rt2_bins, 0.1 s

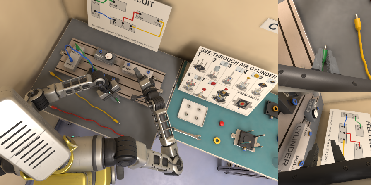R 445 -303 156, 89 37 -27, 18 26 95, 33. L 344 -192 27, -25 -38 -89, -49 84 -22, 12. Base. Camera 15 -221 1182, 30 -8 -95, -6 -100 6

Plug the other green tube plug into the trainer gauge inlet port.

0 128 128 128 128 128 128 178 138 128 144 126 109 128 255 128 128 128
